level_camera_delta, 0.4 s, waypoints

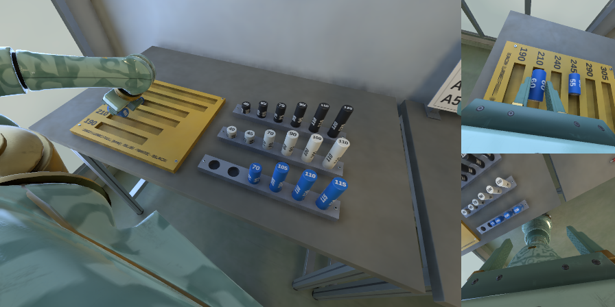R 271 111 110, 0 100 0, 79 0 -61, 110. L -358 395 493, -65 71 28, 40 0 92, 29. Base. Head 38 52. Camera 465, 0 79 62, 100 0 0

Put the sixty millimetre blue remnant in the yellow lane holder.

R500500500 L497502500500500501472 B500500499 E500500
